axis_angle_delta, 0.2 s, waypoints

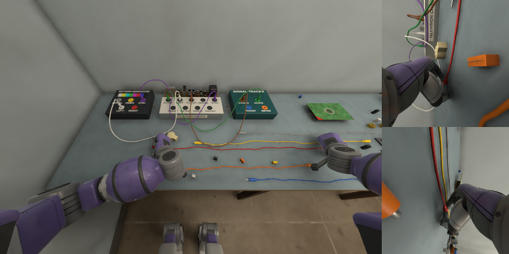R 401 -631 803, -1 -79 -61, 100 -1 0, 0, tips 17 36 106, 18 58 108, 7 44 69, -10 40 62. L 403 167 802, 14 72 -68, -98 18 -1, 1, tips 17 -35 106, 18 -58 107, 7 -44 70, -10 -40 61. Base. Head 0 55. Camera 149 0 1326, 57 0 -82, 0 -100 0

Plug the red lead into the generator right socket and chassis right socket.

right position: -0.1 0.0 -0.2; rotation: 0.25 0.96 0.13 0.3; gripper: 0.0; thumb: 0.1 0.8 -0.4; index: 0.2 -1.0 -0.5; middle: 0.0 0.0 -0.2; ring: 0.0 0.0 -0.2
left position: -0.1 0.0 -0.2; rotation: 0.51 0.85 -0.11 0.3; gripper: 0.0; thumb: 0.2 -0.8 -0.4; index: 0.2 0.9 -0.3; middle: 0.0 0.0 -0.2; ring: 0.0 0.0 -0.2
